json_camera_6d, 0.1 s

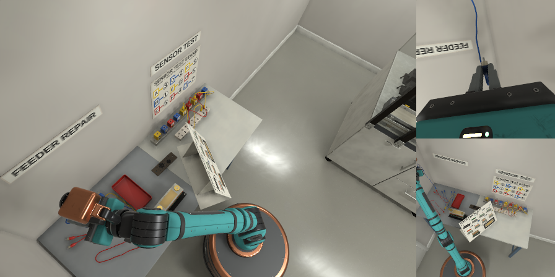R -361 214 651, -97 -3 25, -16 84 -52, 13. Camera 1339, 15 -51 -85
{"arm": {"position": [-0.361, 0.214, 0.651], "rotation": [0.199, 0.546, 0.814, -0.161, 0.837, -0.522], "gripper": 0.013}}

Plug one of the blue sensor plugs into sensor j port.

{"arm": {"position": [-0.361, 0.214, 0.651], "rotation": [0.198, 0.546, 0.814, -0.161, 0.837, -0.522], "gripper": 0.000}}
